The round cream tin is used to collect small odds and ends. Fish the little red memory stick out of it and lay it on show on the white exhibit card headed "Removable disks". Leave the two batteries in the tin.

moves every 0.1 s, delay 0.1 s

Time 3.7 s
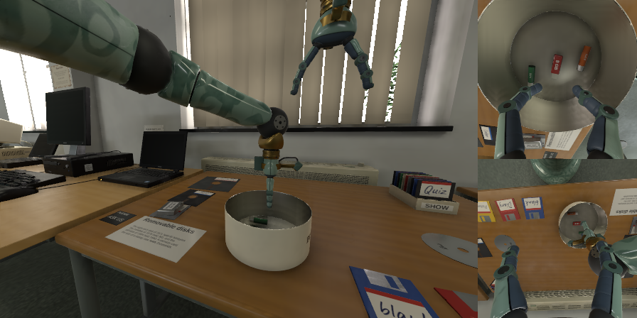C509 R533482315500600500406500533083t500451596i500549597e574449268 L517540338500600500478500402033t500522596i500478596e463475312

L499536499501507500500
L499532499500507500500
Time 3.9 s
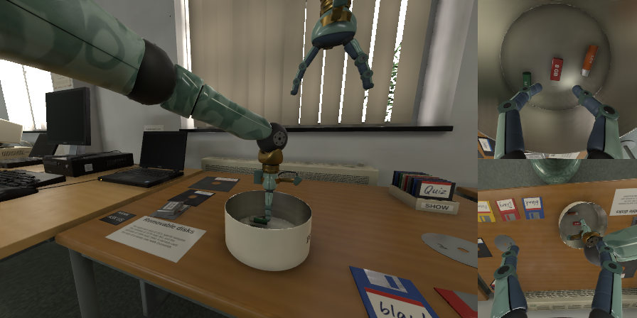C509 R533482315500600500406500533083t500451596i500549597e574449268 L516549338499600500473500404033t500522596i500478596e465479312

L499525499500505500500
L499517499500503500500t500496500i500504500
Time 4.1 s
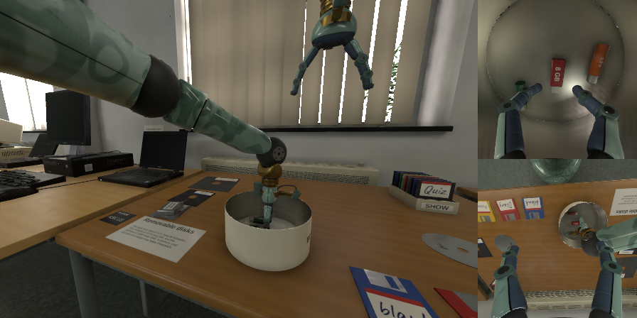C509 R533482315500600500406500533083t500451596i500549597e574449268 L516554338499600500469500405033t500522596i500478596e465482312

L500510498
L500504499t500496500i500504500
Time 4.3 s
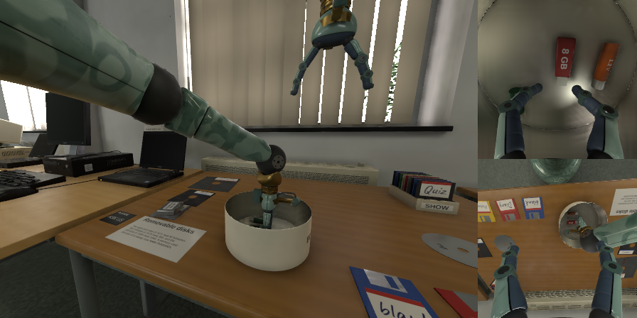C509 R533482315500600500406500533083t500450596i500549597e574449268 L516558338500600500468500405029t500520596i500480596e466485312

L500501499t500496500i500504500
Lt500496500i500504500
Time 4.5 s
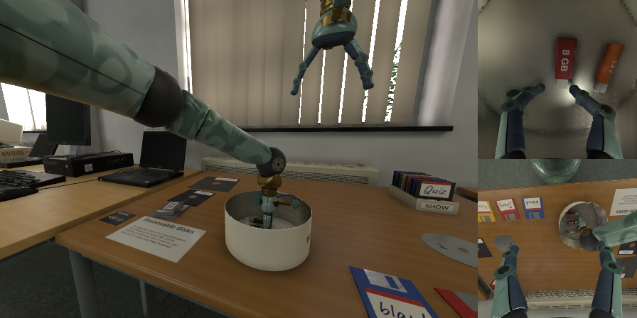C509 R533482315500600500406500533083t500451596i500549597e574449268 L516558338499600500468500405025t500518596i500482596e466486312

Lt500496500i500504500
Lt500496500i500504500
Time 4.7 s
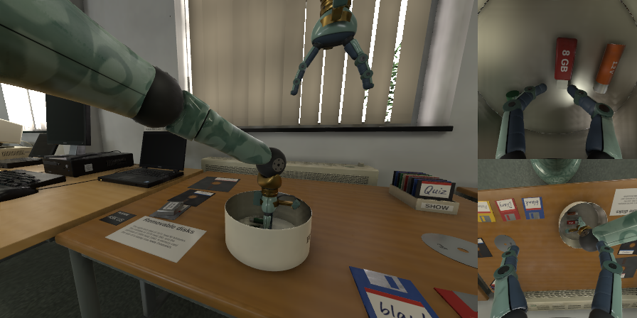C509 R533482315500600500406500533083t500451596i500549597e574449268 L516558338499600500468500405020t500515596i500484596e466486312

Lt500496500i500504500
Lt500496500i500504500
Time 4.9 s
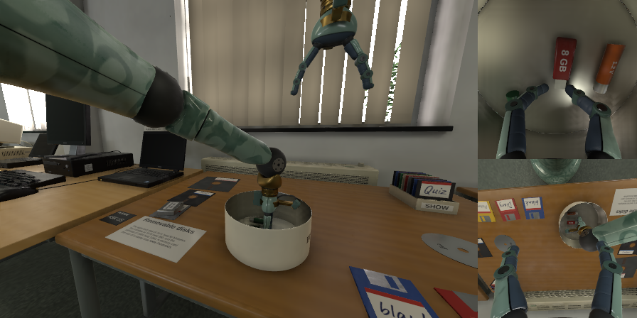C509 R533482315500600500406500533083t500451596i500549597e574449268 L516558338500600500468500405016t500513596i500487596e466486312

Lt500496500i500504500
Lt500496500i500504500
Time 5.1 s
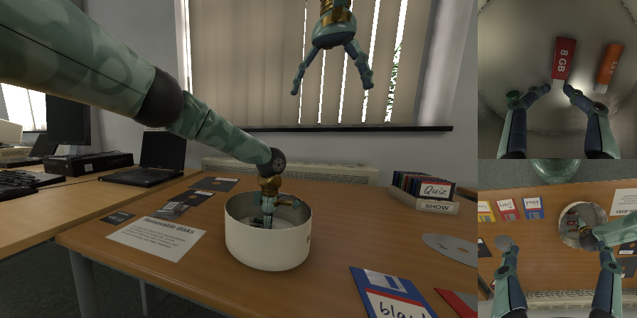C509 R533482315500600500406500533083t500451596i500549597e574449268 L516558338500600500468500405011t500511596i500489596e466486312

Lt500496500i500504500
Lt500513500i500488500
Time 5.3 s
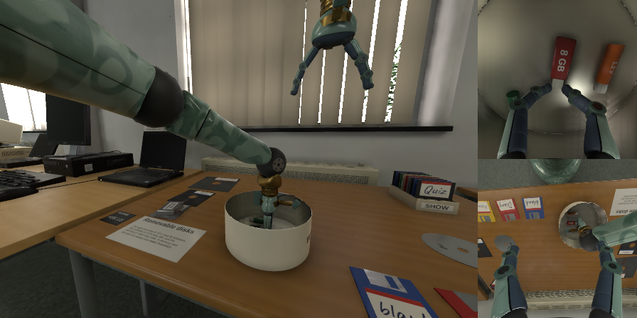C509 R533482315500600500406500533083t500451596i500549597e574449268 L516558338500600500468500405009t500509597i500489597e466486312

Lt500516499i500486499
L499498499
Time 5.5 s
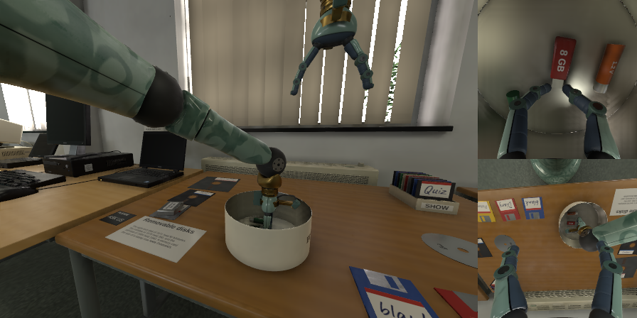C509 R533482315500600500406500533083t500451596i500549597e574449268 L516558338500600500468500405025t500518597i500483597e466486312

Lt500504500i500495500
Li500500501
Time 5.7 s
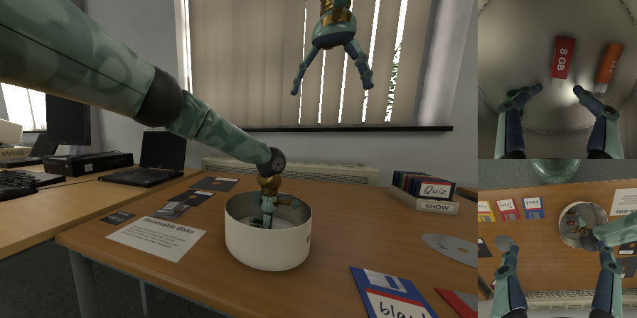C509 R533482315500600500406500533083t500451596i500549597e574449268 L516558338500600500468500405036t500524596i500477596e466485312

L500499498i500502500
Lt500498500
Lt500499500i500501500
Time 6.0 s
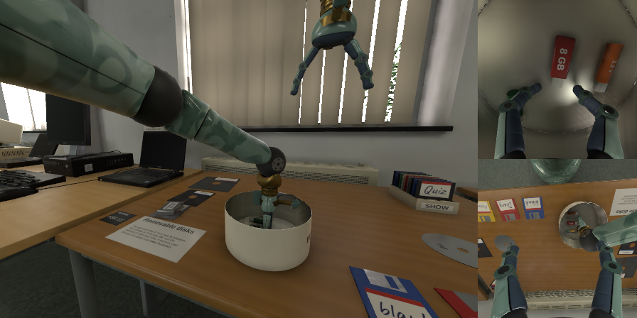C509 R533482315500600500406500533083t500451596i500549597e574449268 L516558338500600500468500405034t500523597i500478597e466485312

L500497499500501498500
L501493498498502495500
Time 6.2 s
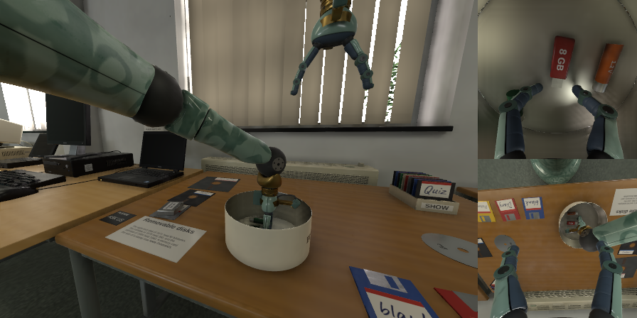C509 R533482315500600500406500533083t500450596i500549597e574449268 L516558338500600500467500405032t500522596i500479597e466485312

L503491497497502491500
L506492495496502488500
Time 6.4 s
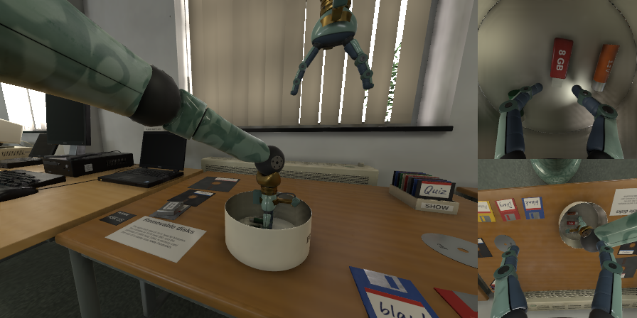C509 R533482315500600500406500533083t500450596i500549597e574449268 L517556338505600498466500406032t500522596i500479597e463485312

L508494494495503488500
L508497495495503489500
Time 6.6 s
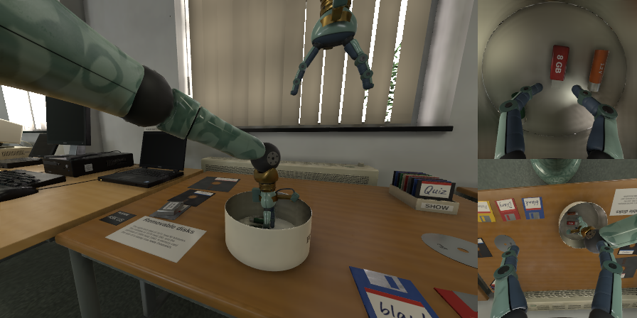C509 R533482315500600500406500533083t500450596i500549597e574449268 L519555337515599494464500407032t500522596i500479597e461486312

L507500496496502491500
L505501497498501493500
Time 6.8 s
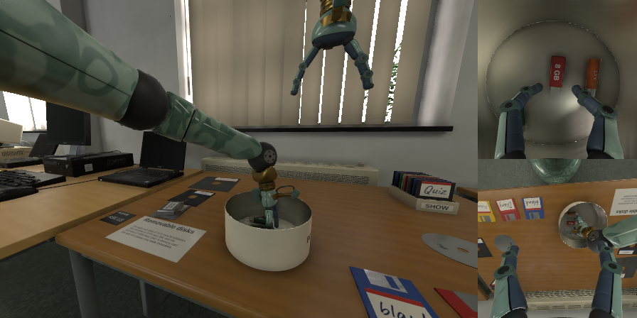C509 R533482315500600500406500533083t500451596i500549597e574449268 L521554336522597491462500407032t500522596i500479597e460488312

L502501497499501496500
hold
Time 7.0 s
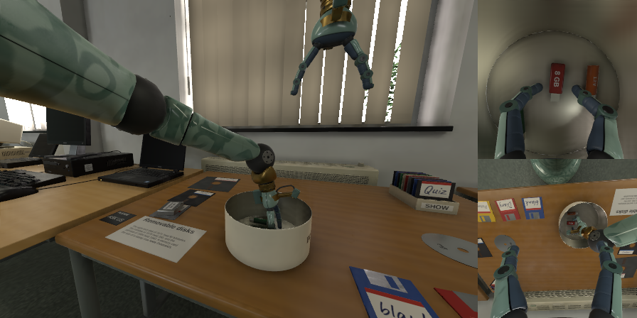C509 R533482315500600500406500533083t500451596i500549597e574449268 L522555335526596489461500408032t500522596i500479597e459489312

hold
L501504499500502500500e506502500
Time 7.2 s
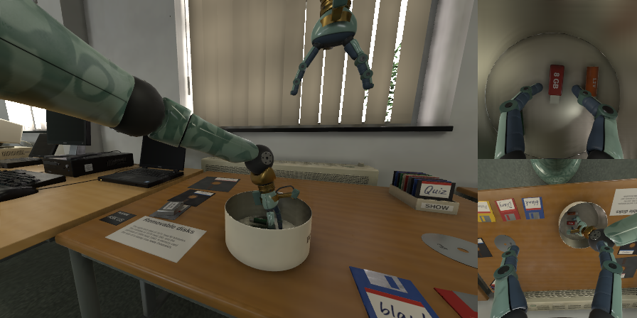C509 R533482315500600500406500533083t500451596i500549597e574449268 L522555335527596489461500408032t500522596i500479597e459489312

L502508498500503500500t500495500i500505500e509504500
L501506498500502500500
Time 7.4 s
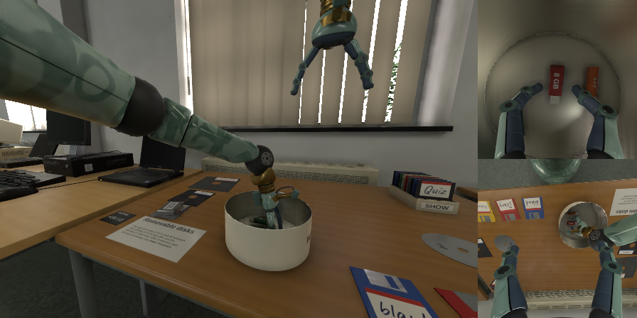C509 R533482315500600500406500533083t500451596i500549597e574449268 L522556335527596488459500409032t500522596i500479597e460489312

L500503499500501500500t500495500i500505500
L500502499t500495500i500505500
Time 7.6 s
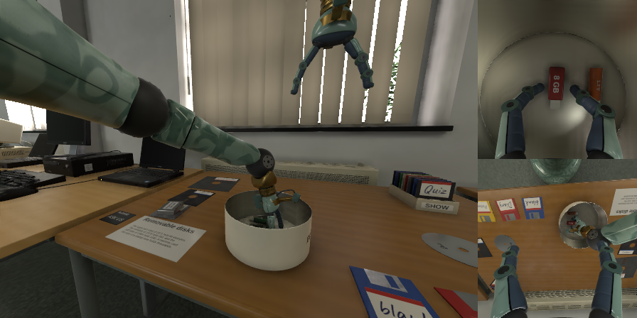C509 R533481315500600500406500533083t500451596i500549597e574449268 L522557335527596488458500409025t500518596i500482597e461490312

Lt500495500i500505500
Lt500495500i500505500
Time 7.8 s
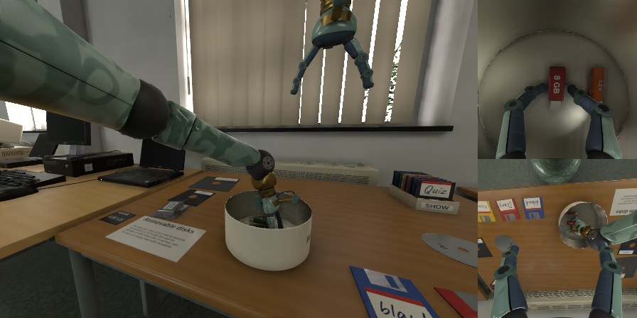C509 R533481315500600500406500533083t500451596i500549597e574449268 L522558335527596488458500409020t500515596i500485597e461490312

Lt500495500i500506500
L500498499t500497499i500506498
